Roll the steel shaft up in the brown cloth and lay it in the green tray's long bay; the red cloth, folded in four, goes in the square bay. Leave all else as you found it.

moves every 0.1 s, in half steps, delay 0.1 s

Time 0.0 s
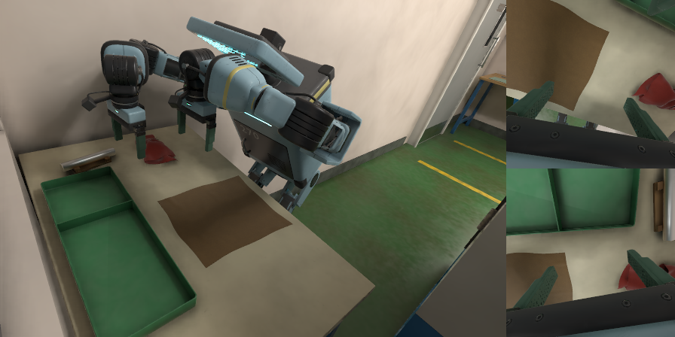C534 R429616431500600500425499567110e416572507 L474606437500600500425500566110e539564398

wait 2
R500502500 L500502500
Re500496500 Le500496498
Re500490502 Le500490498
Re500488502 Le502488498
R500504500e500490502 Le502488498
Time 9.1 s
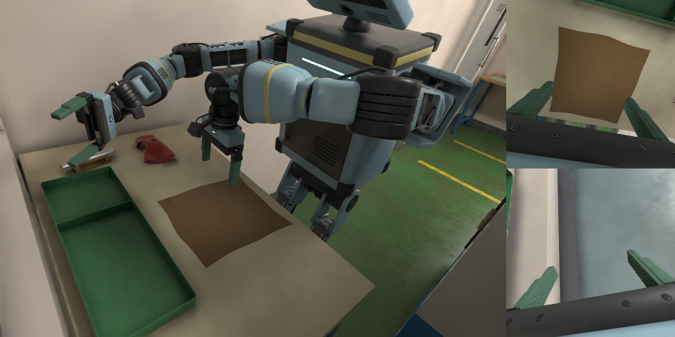C534 R411590387469517406480403489110e455570510 L494606402500600500437500578110e557537362

R446574571498548400500
R457578580502550402500e500514536
R471580588506550406500e500512540
R484572591507546414500e500502540
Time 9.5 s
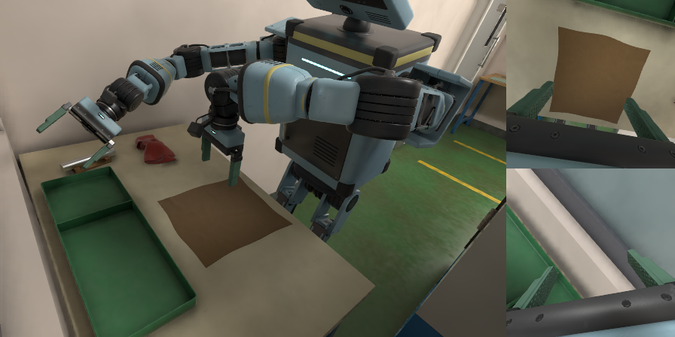C534 R402605401459541419423436506110e455572515 L494606402500600500437500578110e557537362

R494558594510544426500
R500544592514540441500
R505538590517534451500
R505526588518530459500
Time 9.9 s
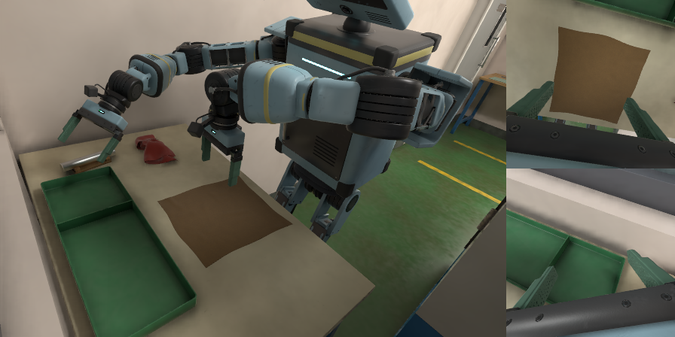C534 R401618425465571438408485535110e455572527 L494606402500600500437500578110e557537362

R503514584520528467500
R505508580520524473500
R505504576519520477500
R504500570519518481500
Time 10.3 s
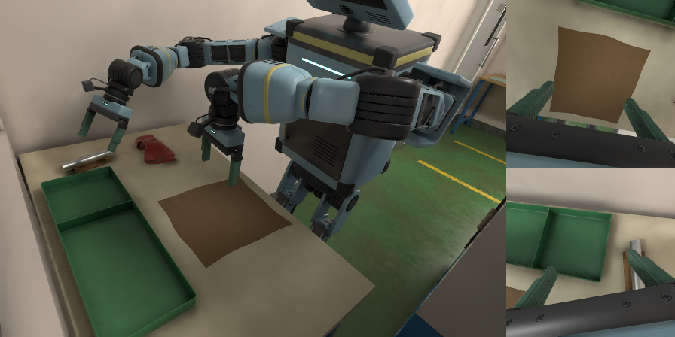C534 R402620441471584454413498550110e455569533 L494606402500600500437500578110e557537362

R504498562517518487500
R505498554515514489500
R503498548513512491500
R504496538510510493500
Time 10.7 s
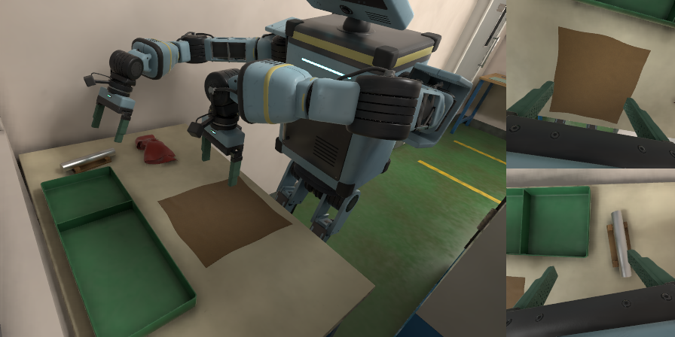C534 R404620454476591467420500560110e456566538 L494606402500600500437500578110e557537362

R504498530508508494500
R503498520506506496500
R501498512
hold
